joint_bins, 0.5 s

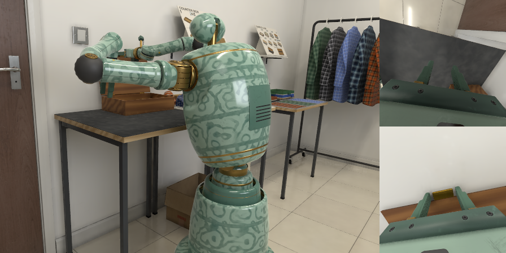R joints 139 2 -128 68 -162 58 93, 819 -35 1111, 100 0 -5, 0 -100 0, 60. L joints 115 77 -73 128 140 -124 5, 452 333 941, 20 -1 -98, 98 0 20, 45. Torso joints 158. Base. Camera -647 1052 1094, 64 -74 -22, -75 -66 4

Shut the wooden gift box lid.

126 127 128 124 129 126 127 140 128 128 128 128 128 128 128 104 128 128 128 128
